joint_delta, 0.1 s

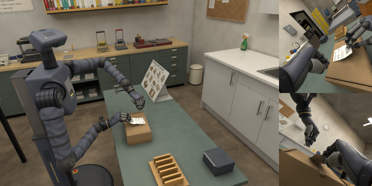R joints 2 22 -61 107 -93 -60 98, 457 -29 924, 91 5 -42, 41 3 91, 0, tips 15 39 124, 21 51 125, 4 52 125, -12 50 121, -28 49 109. L joints 78 45 -104 102 72 -13 5, 541 54 936, 17 -30 -94, -49 80 -34, 0, tips 12 -44 122, 21 -50 125, 4 -52 126, -13 -51 122, -27 -53 109. Torso joints 747. Base. Camera 395 -1054 1664, 12 87 -47, 98 -17 -6

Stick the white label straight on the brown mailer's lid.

R500500501501502501498500t500507498i500496498m500498499r500501501l500500500 L499500501500498499501500t503501501i499502500m500503498l500500500
